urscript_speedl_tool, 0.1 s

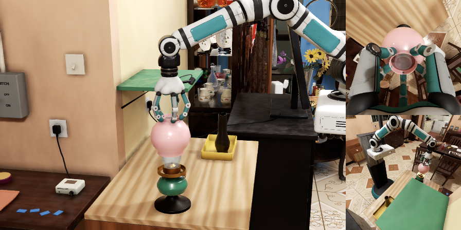R -19 452 1521, 0 100 0, -34 0 -94, 60, tips 0 -38 146, 35 -12 145, 22 31 146, -22 31 145, -36 -12 146. Base. Camera 803, -1 28 96, 100 2 0

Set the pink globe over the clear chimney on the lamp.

speedl(in_tool([0.001, -0.001, 0.141, 0.00, 0.00, 0.00]), a=5)
rq_move(182)
set_thumb([0.000, 0.000, 0.000])
set_index([0.000, 0.000, 0.000])
set_middle([0.000, 0.000, 0.000])
set_ring([0.000, 0.000, 0.000])
set_little([0.000, 0.000, 0.000])
set_base([0.000, 0.000, 0.00])
